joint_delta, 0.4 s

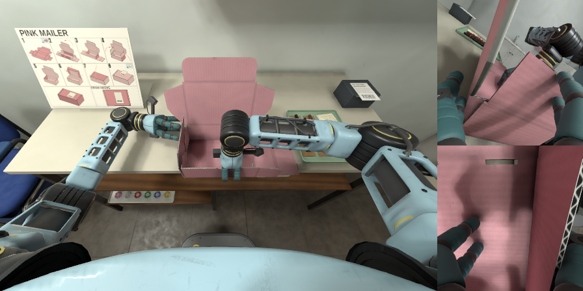R joints 69 28 -86 115 68 -92 -95, 367 -37 774, 5 0 -100, -100 -2 -5, 69, tips 19 -45 131, 19 40 131, -19 42 131, -19 -45 131. L joints 30 30 -24 69 127 -92 38, 475 117 859, -19 -98 1, -77 15 62, 112, tips 19 66 131, 19 -66 131, -19 -69 130, -19 66 131. Torso joints 592. Base. Head 0 56. Camera 121 1 1280, 56 0 -83, 0 -100 0

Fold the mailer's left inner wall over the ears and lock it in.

R490497498474517508478498t500503500i500500500m500500500r500503501 L395552529678437639450500t500499500i500501500m500505502r500499501 B500500500
